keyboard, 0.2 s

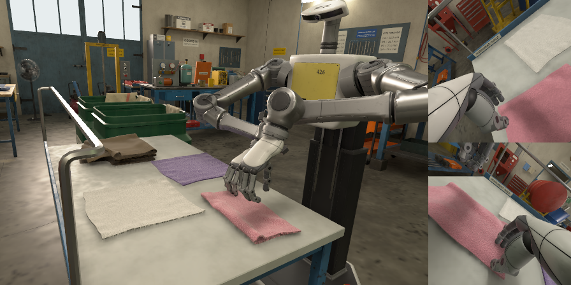R 110 412 895, -7 100 -4, -85 -8 -52, 33, tips 14 26 134, 25 76 135, 7 76 135, -11 76 131. L 130 313 684, 22 96 15, 81 -26 52, 33, tips 15 -26 134, 25 -75 135, 7 -76 135, -11 -76 131. Base. Camera 1236, 1 26 96, 100 -4 0

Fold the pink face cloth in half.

R> f2 s1
